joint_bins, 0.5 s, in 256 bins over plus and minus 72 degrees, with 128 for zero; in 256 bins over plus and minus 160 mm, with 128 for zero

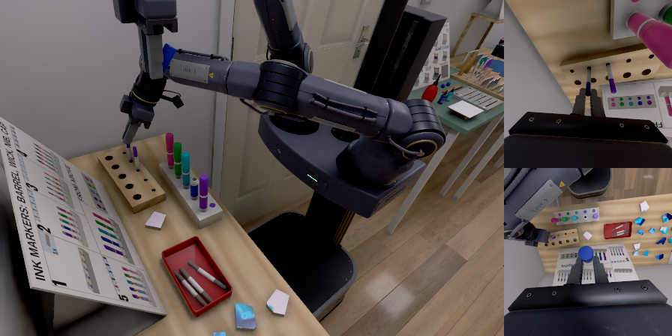R joints -30 43 -14 42 -10 102 22, 551 -82 400, 0 0 -100, 7 100 0, 19. L joints -38 89 41 38 -78 66 55, 544 -305 112, 42 -13 -90, 31 95 0, 9. Torso joints 531. Base. Camera 760 401 631, -54 -54 -65, -77 62 12

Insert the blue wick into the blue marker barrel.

128 128 128 128 128 128 128 0 127 123 129 128 131 132 125 0 128 128 128 128
